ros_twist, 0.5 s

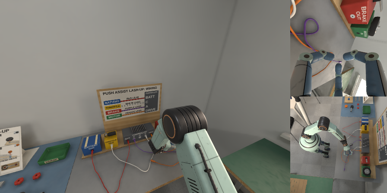R 536 -186 92, 42 -67 -61, -9 -70 71, 25, tips 0 -20 133, 18 10 133, -18 10 132. Base. Head -19 23. Camera 61 179 739, 87 -30 -39, -33 -94 0

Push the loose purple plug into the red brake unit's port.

twist: {linear: {x: -0.019, y: -0.063, z: -0.004}, angular: {x: 0.45, y: -0.65, z: -0.89}}
gripper: {position: 0.025}
thumb: {thumb_x: 0.000, thumb_y: 0.000, thumb_z: 0.000}
index: {index_x: 0.000, index_y: 0.000, index_z: 0.000}
middle: {middle_x: 0.000, middle_y: 0.000, middle_z: 0.000}
cmd_vel: {linear: {x: 0.000, y: 0.000}, angular: {z: 0.000}}
head: {pan: 0.00, tilt: 0.00}
